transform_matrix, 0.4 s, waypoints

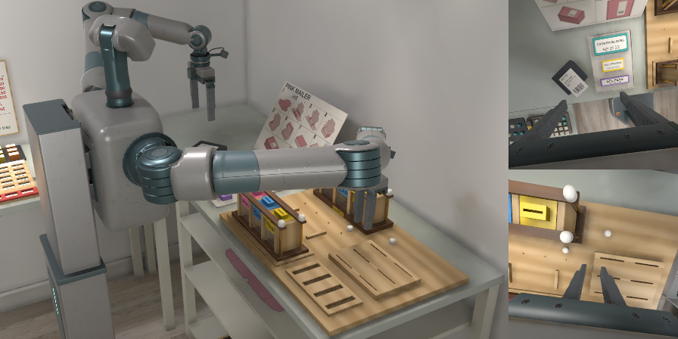R 666 -214 109, -1 0 -100, 0 -100 0, 34. L 455 445 269, 0 0 -100, 0 -100 0, 128. Base. Camera -306 -1423 1040, 41 80 -45, 89 -46 -1
right matrix: 1.000 0.005 -0.012 0.666 0.005 -1.000 0.005 -0.214 -0.012 -0.005 -1.000 0.109; gripper: 0.034
left matrix: 1.000 0.001 -0.001 0.455 0.001 -1.000 -0.001 0.445 -0.001 0.001 -1.000 0.269; gripper: 0.128
base: 0.000 0.000 0.000

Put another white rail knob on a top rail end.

right matrix: 1.000 0.006 0.001 0.760 0.006 -1.000 0.001 -0.242 0.001 -0.001 -1.000 0.060
